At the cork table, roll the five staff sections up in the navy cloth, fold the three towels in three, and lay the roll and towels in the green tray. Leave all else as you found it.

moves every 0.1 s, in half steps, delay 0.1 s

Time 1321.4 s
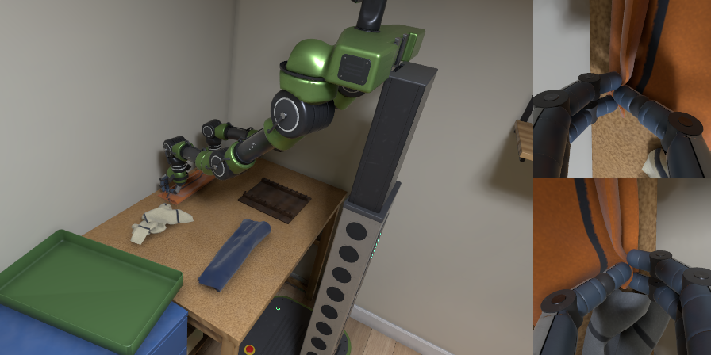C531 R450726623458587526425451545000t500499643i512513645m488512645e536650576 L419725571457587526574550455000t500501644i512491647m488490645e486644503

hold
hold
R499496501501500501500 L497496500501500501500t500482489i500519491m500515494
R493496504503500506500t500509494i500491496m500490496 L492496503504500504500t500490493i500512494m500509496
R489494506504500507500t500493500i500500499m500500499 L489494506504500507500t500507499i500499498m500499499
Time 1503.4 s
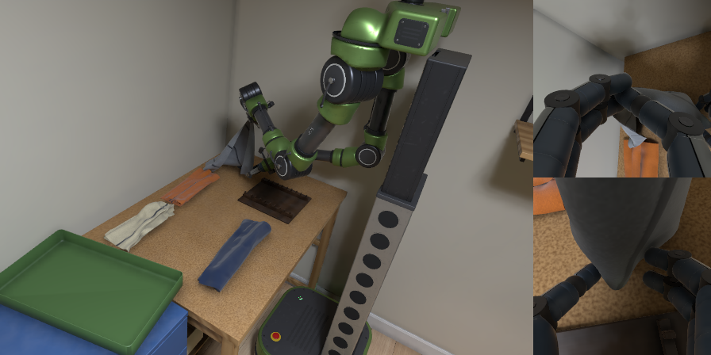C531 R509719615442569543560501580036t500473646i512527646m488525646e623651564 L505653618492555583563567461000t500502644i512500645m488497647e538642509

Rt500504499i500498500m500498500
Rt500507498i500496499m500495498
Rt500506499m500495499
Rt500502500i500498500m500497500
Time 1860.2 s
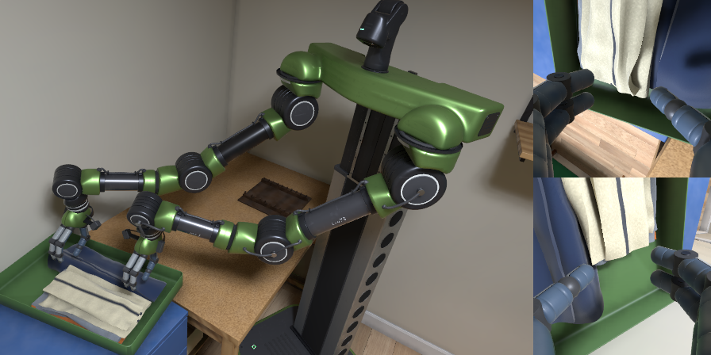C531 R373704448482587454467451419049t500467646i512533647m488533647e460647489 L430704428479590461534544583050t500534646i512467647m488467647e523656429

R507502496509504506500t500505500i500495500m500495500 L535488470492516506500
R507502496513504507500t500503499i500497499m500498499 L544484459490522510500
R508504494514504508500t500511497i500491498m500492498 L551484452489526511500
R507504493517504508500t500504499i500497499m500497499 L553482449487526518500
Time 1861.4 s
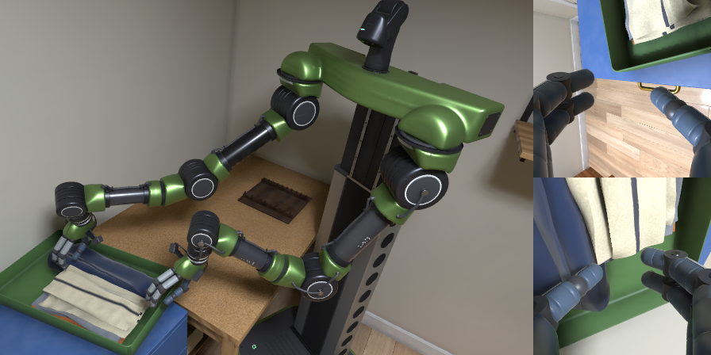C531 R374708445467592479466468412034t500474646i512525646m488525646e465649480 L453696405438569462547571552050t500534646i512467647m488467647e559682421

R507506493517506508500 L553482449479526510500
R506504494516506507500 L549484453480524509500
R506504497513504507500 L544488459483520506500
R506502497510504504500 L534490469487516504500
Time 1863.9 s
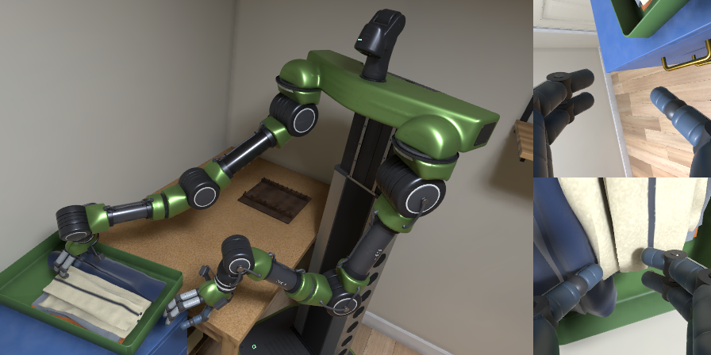C531 R375715444461592493464478409034t500474646i512525646m488525646e466653476 L465698393425558467551581528050t500534646i512467647m488467647e573692420

hold
R503500500t500502500i500499500m500499500
R500500497501500499500t500503499i500498500
R500500494504500499500t500509498i500494499m500494499
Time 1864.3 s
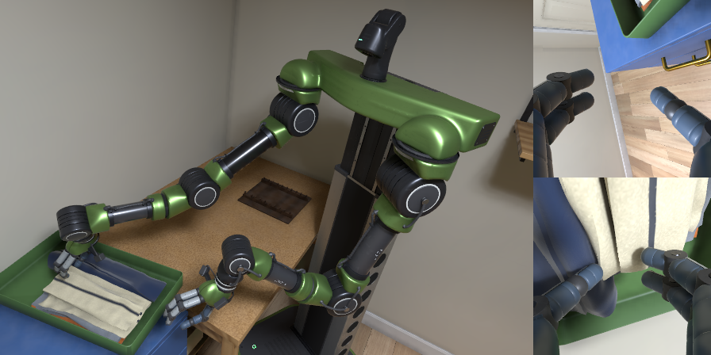C531 R375715444461592493464478409033t500474646i512525646m488525646e466653476 L465698393425558467551581528050t500534646i512467647m488467647e573692420

R500500492506502497500t500503499i500498500m500499500
R500502492507502499500t500507498i500495499m500495499
R500506492507500499500t500496501i500502501m500502501
R501512496506500497500m500502501
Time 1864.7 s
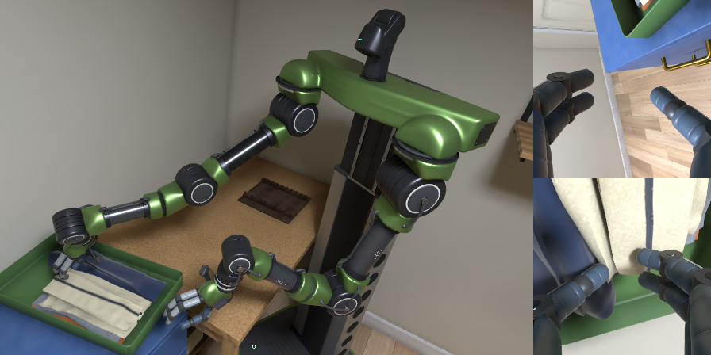C531 R375716443462592496463481409023t500480644i512521646m488521646e463647473 L465698393425558467551581528050t500534646i512467647m488467647e573692420

R504516499504500499500
R507514501
R508510503
Re499496499
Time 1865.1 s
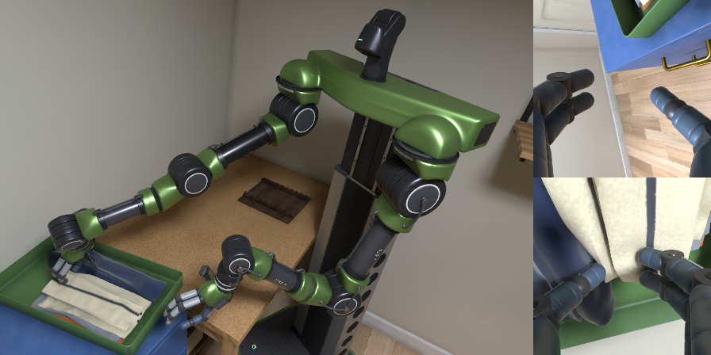C531 R374719442463593499463484409029t500476645i512523647m488523647e459637470 L465698393425558467551581528050t500534646i512467647m488467647e573692420

R507500504
hold
hold
Rt500499501
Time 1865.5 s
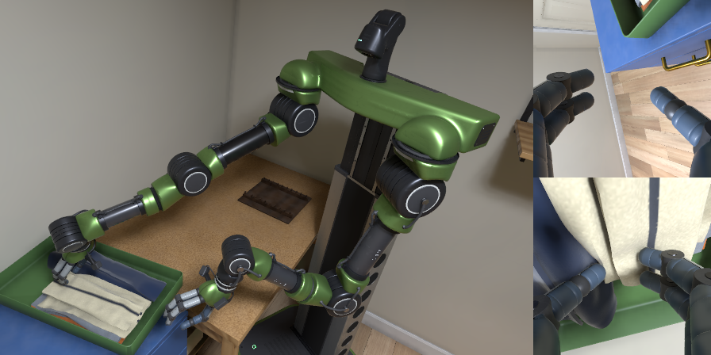C531 R374719442463593499463484409029t500476645i512523647m488523647e459637470 L465698393425558467551581528050t500534646i512467647m488467647e573692420

hold
Rt500503501i500495500m500496500
Rt500505500m500495500e496490499
R506498506t500506500i500494500m500495500
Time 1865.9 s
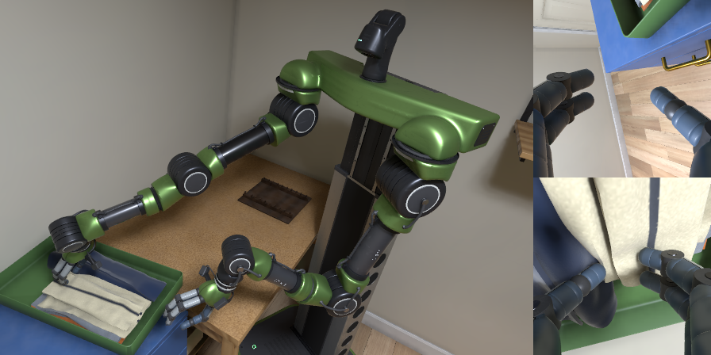C531 R375719442463593499463484409026t500478646i512521647m488521647e459637470 L465698393425558467551581528050t500534646i512467647m488467647e573692420

R504498507500500500500t500506500i500494500m500495500
R506498508t500506500i500494500m500495500
R507496510t500506500i500494500m500495500
R510496510t500506500i500494500m500495500
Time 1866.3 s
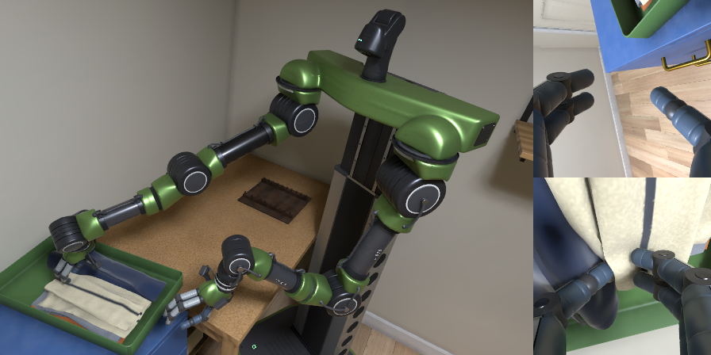C531 R374720443463593499463484409014t500484646i512515647m488516647e459637470 L465698393425558467551581528050t500534646i512467647m488467647e573692420

R510496510t500506500i500494500m500495500
R509496508t500506500i500494500m500495500
R509498508t500506500i500493500m500495500
R506496508t500506499i500493499m500494499
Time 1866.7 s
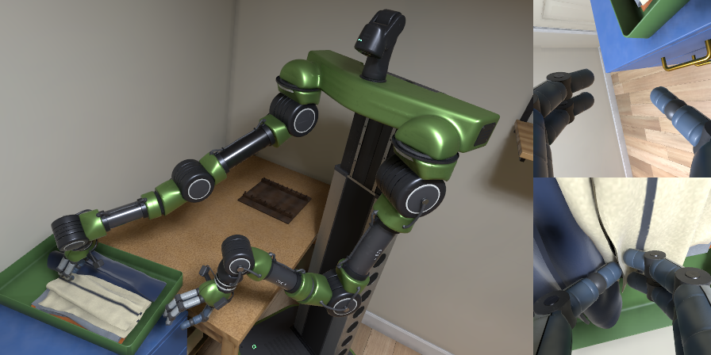C531 R375720444463593499463484409001t500492646i512509647m488510647e462645472 L465698393425558467551581528050t500534646i512467647m488467647e573692420

R507498507t500506499i500492499m500494500
Rt500503498m500493499
R504498504t500503498i500496498m500493499
Rt500509496i500492496m500494497
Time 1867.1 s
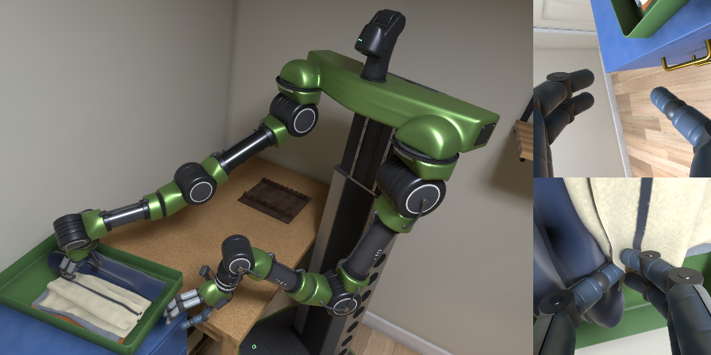C531 R376720445463593499463484409000t500492647i512507649m488508648e463647473 L465698393425558467551581528050t500534646i512467647m488467647e573692420

Rt500518492i500486493m500489494
Rt500525486i500479489m500483490
Rt500527484i500477488m500480489
Rm500481490
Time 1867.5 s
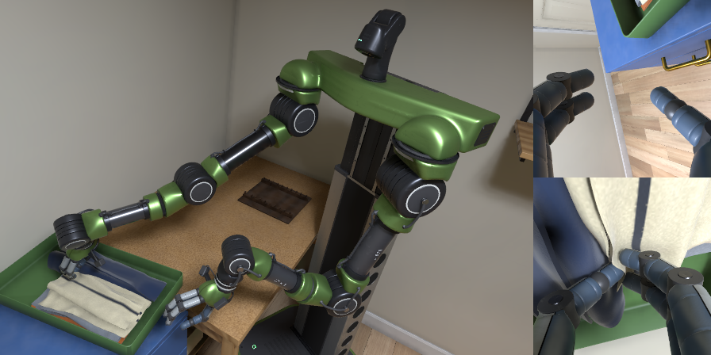C531 R376720445463593499463484409000t500493646i512506648m488506647e463647473 L465698393425558467551581528050t500534646i512467647m488467647e573692420

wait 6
R503494503
R503488503
R504480501501500499500
R504474501
R503468500503500500500
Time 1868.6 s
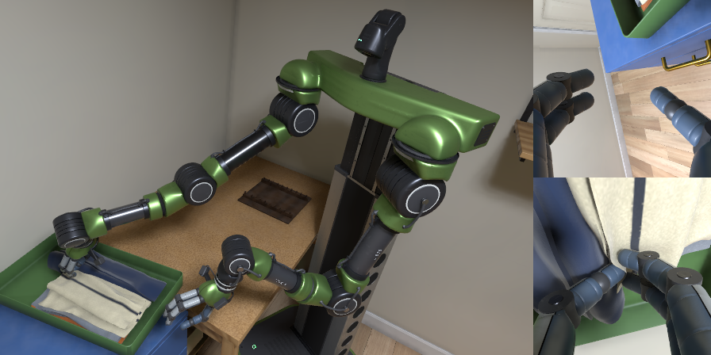C531 R376717445463593500463485408000t500494646i512505648m488506647e463647473 L465698393425558467551581528050t500534646i512467647m488467647e573692420

R503468500503500500500
R503472500
R503480500
hold
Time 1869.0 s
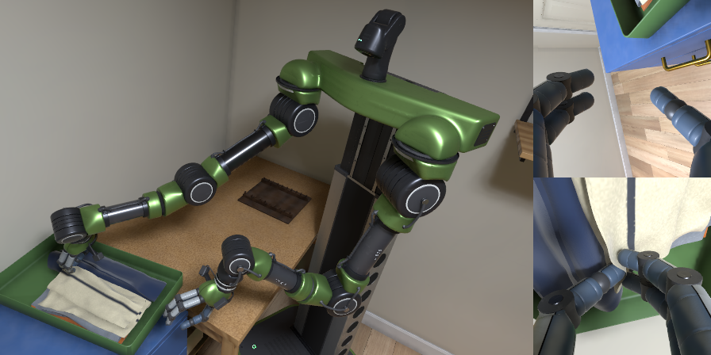C531 R376713445464593501463486408000t500494646i512505648m488506647e463648473 L465698393425558467551581528050t500534646i512467647m488467647e573692420

hold
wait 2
R504500501 L503504500
R504512501e497510497 L503514500e497514500
R504524501e497522497 L503526500e497528500
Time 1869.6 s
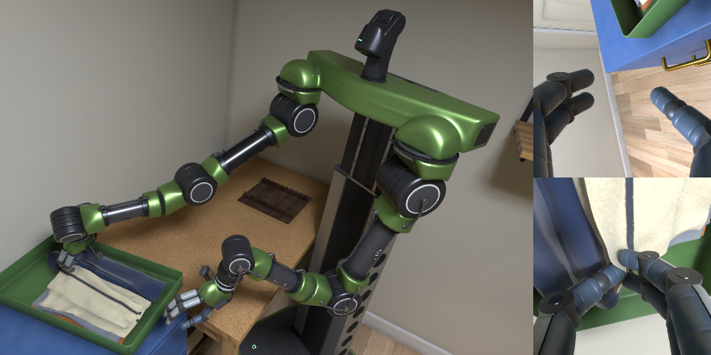C531 R375713445464593501463486408000t500494646i512505648m488506647e463647473 L465698393425558467551581528050t500534646i512467647m488467647e573692420

R504530501e496528499 L503530500e496534499
R501520501e496518499 L500520500e496524499
hold
hold
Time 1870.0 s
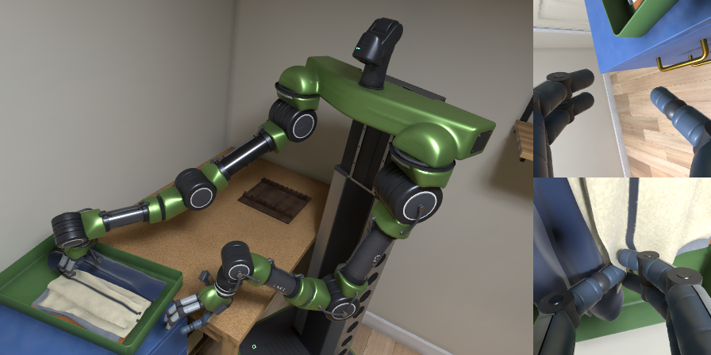C531 R375718445464593501463486408000t500494646i512505648m488506647e463653473 L465703392425558467551581528050t500534646i512467647m488467647e573697419

L504498501
hold
R504498501
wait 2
R503498500
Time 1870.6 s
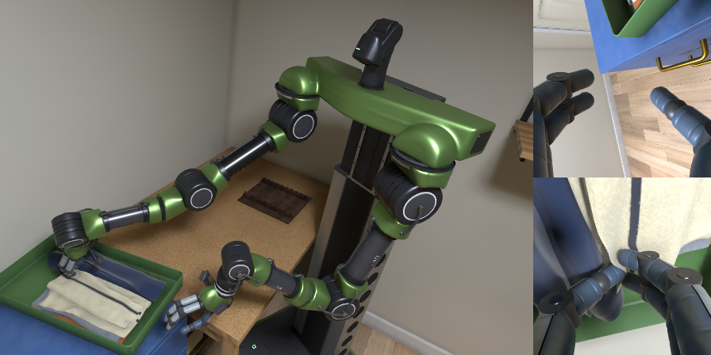C531 R375717445464593501463486408000t500494646i512505648m488506647e463653473 L465703393425558467551581528050t500534646i512467647m488467647e573697420

R503500497
R501500493500500503500
R500502492500500506500
R500502489499500507500
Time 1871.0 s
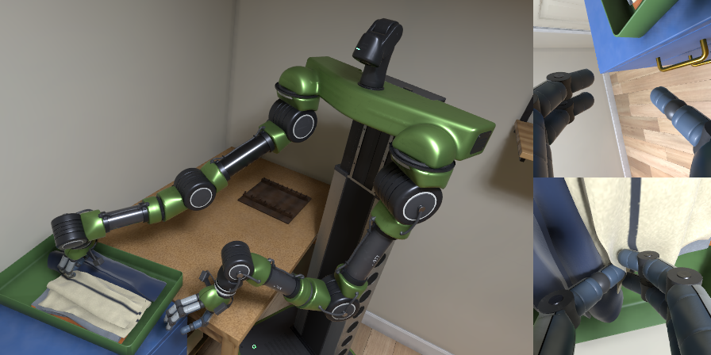C531 R375718444463593501463486408000t500494646i512505648m488506647e463652473 L465703393425558467551581528050t500534646i512467647m488467647e573697420

R499502487499500507500
R499504484500500506500
R499502484503500506500
R499502484503500506500
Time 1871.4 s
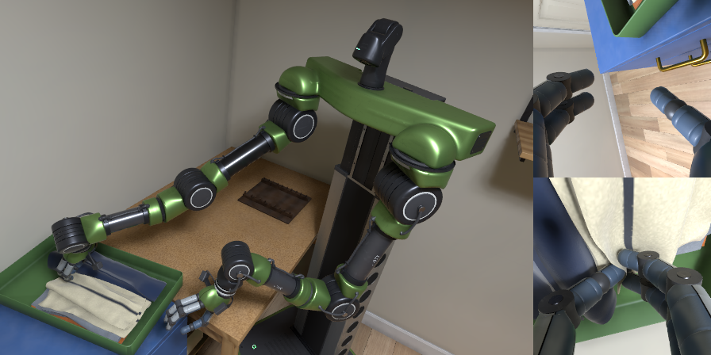C531 R374719442460591501463484408000t500494646i512505648m488506647e463651471 L465703393425558467551581528050t500534646i512467647m488467647e573697420

R500502489501500504500
R500500492
R503500494500500503500
hold
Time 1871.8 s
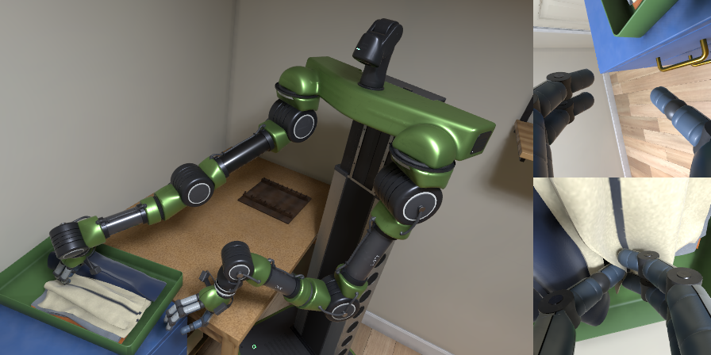C531 R373720440457590502463485408000t500494646i512505648m488506647e462646469 L465703393425558467551581528050t500534646i512467647m488467647e573697420

hold
hold
R506496506t500525485
R507496510t500518489i500486492m500488493
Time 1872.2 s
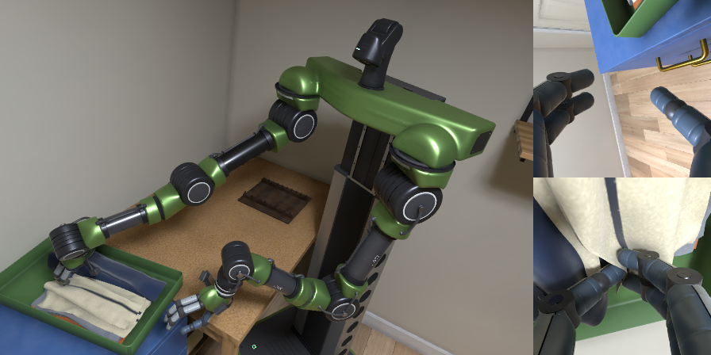C531 R373720439457590502464484408000t500494646i512505648m488506647e461644468 L465703393425558467551581528050t500534646i512467647m488467647e573697420

R507496513t500499496i500503497m500504498
R507496513t500484499i500513499m500517500
R509496511t500479501i500520500m500520501
R509496511t500481502i500520501m500517501
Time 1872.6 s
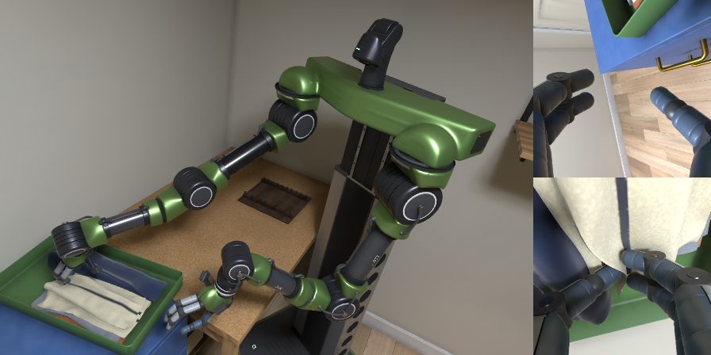C531 R374719441457590502463484408010t500486644i512512646m488515646e463649470 L465703393425558467551581528050t500534646i512467647m488467647e573697420

R507496510i500511500m500508500
R506498511
R506496511
R507498513
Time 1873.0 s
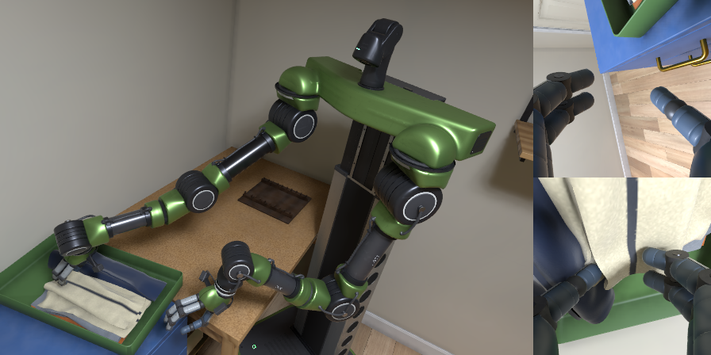C531 R375719442457590502464484408036t500473645i512526646m488526646e465654472 L465703393425558467551581528050t500534646i512467647m488467647e573697420

R506498511
R506498511
R506498508t500499500
R506496508
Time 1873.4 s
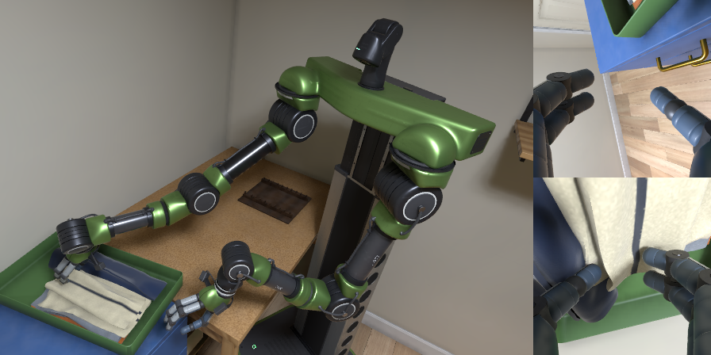C531 R375719444457590502464484408036t500473645i512526646m488526646e466656473 L465703393425558467551581528050t500534646i512467647m488467647e573697420

hold
hold
hold
hold
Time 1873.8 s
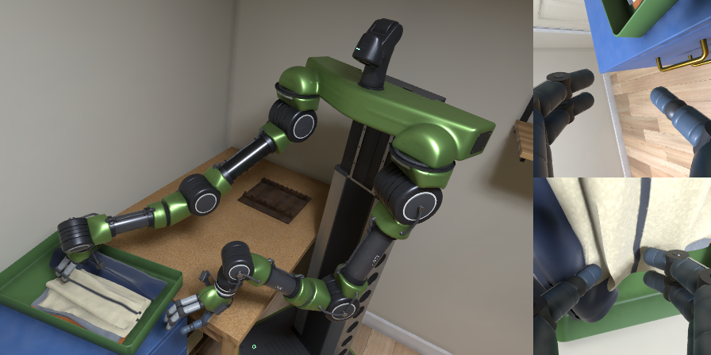C531 R375719445457590502464484408036t500473645i512526646m488526646e466657473 L465703393425558467551581528050t500534646i512467647m488467647e573697420

hold
R503492503499500499500
R503486503496500499500
R501474504493498496500
R503464506489498494500
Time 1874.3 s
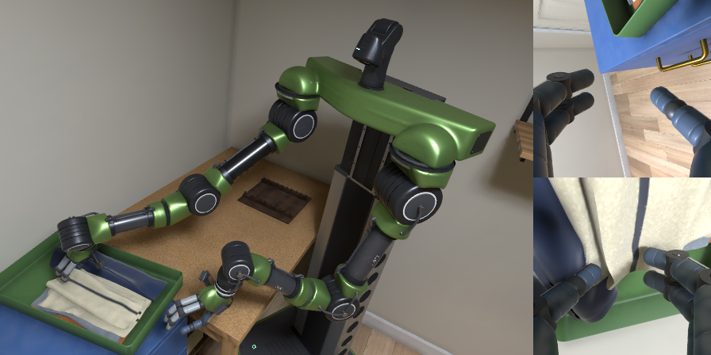C531 R375718445458591501463483408037t500472645i512526646m488526646e466658474 L465703393425558467551581528050t500534646i512467647m488467647e573697420

R503456506486498492500
R504456504484498493500t500501500
R501464504489498494500
R503474503493498496500
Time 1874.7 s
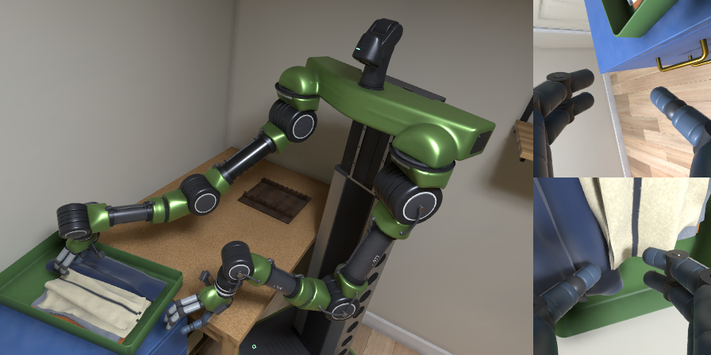C531 R376712445461592494464478409037t500472645i512526646m488526646e466659476 L465703393425558467551581528050t500534646i512467647m488467647e573697420

hold
hold
hold
hold
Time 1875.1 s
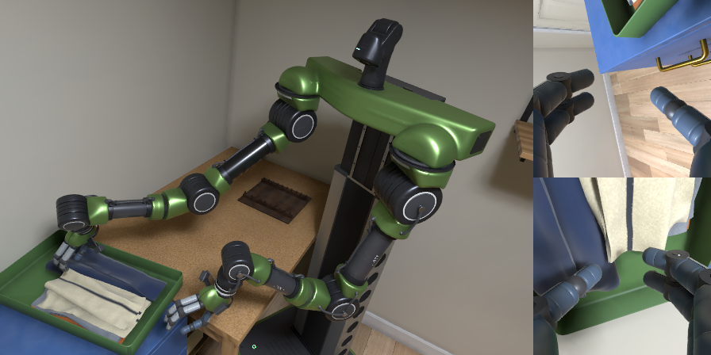C531 R376709445463592491464476410036t500473645i512526646m488526646e465659477 L465703393425558467551581528050t500534646i512467647m488467647e573697420

hold
R501498501
R500498500
hold
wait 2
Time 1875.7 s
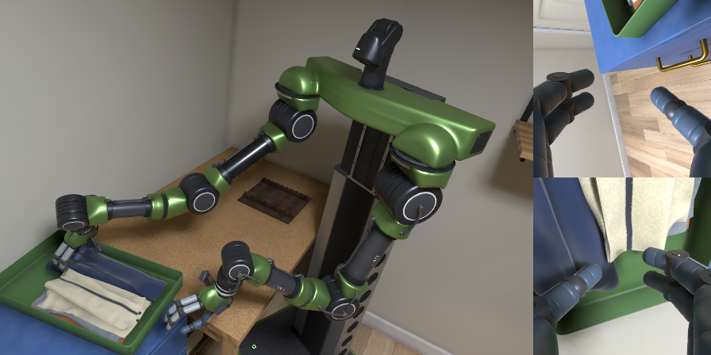C531 R375709445463592491464476410036t500473645i512526646m488526646e465659477 L465703393425558467551581528050t500534646i512467647m488467647e573697420

Rt500503500i500497500m500497500 L499496504501498499500t500496500i500504500m500504500
Rt500505499i500496499m500496499 L493492510503496497500t500490500i500505500m500505500
R504498501t500502500i500497500m500497500 L485488521507492499500t500495500i500505500m500505500
Rt500506498i500496499m500495499 L478484531511490500500t500495500i500505500m500505500
R506498500500500497500t500513496i500490498m500490498 L469482540516486501500t500496500i500505500m500505500
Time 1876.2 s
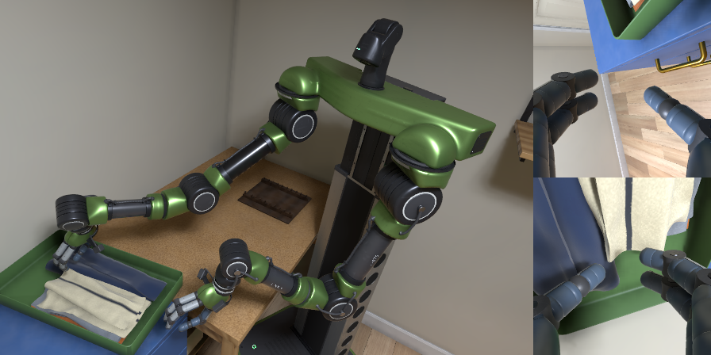C531 R375709445463592491464476410030t500476645i512523646m488523646e465659477 L464702394427559466551580531039t500528646i512471647m488471647e570697420

R506498500t500499501i500501501m500500501 L465482544520484503500t500497500i500501500m500502500
R507498501501500499500i500503501 L461482548523482503500t500490497i500507498m500507498
R507500501501500499500 L461486548524480501500t500496499i500503499m500503499
R507500501 L461488548525480497500t500492497i500507498m500507498
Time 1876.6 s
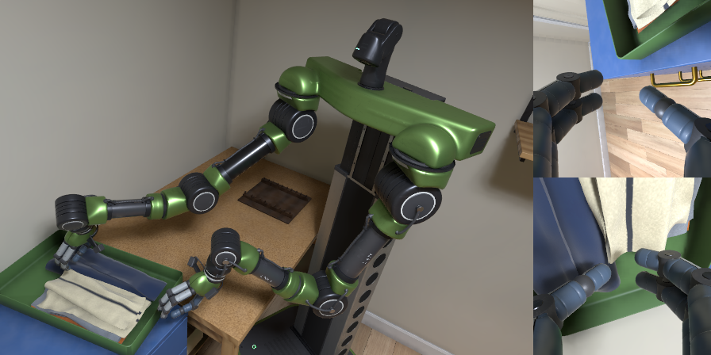C531 R376709445464593491464477410024t500479645i512521646m488520646e465658477 L458699401429562466547577544030t500523645i512476646m488476646e563695420

R507500499501500499500 L461492548527480496500t500505501i500499501m500499501
R508500500 L459492547530482493500
R508500500503500497500 L458496545530482490500t500506502
L458496545530482487500
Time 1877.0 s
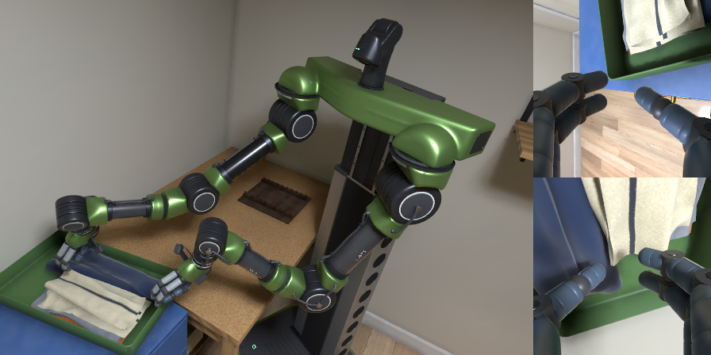C531 R377709445465593492464478409029t500476646i512523646m488522647e465659477 L450698411436570469542566562028t500523645i512478646m488478646e552690421

R507500501503500497500 L456500544530482484500
R508500500 L456508544528484480500
R508502500503498497500 L458514543527486476500
R510502499 L458524543525488474500
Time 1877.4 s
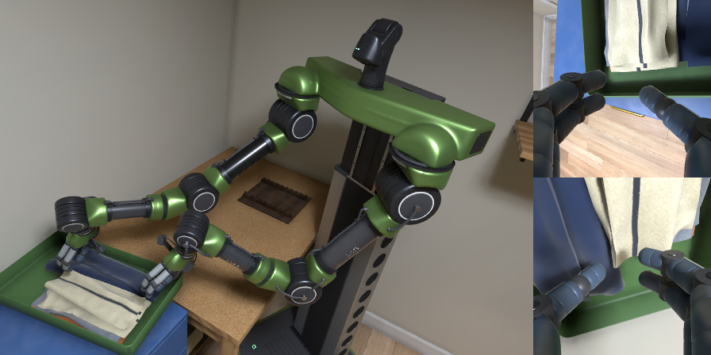C531 R377710445466594493463480409029t500476646i512523646m488522647e465658476 L442699418447581475540550577030t500524645i512478646m488478647e540683422

R510502501503500497500 L458528543523488474500
R510500501 L462532538521488482500
R510500501501500499500 L468530533521488490500
R508500500501500499500 L476526524517490497500
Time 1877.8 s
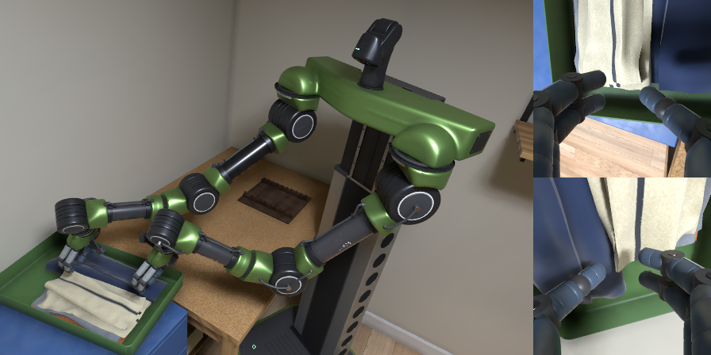C531 R378711445468594494463482409029t500476646i512523646m488522647e465658476 L435704425460590482540535584030t500524645i512478646m488478647e532677422

L485516516511492500500
L493508507
hold
hold
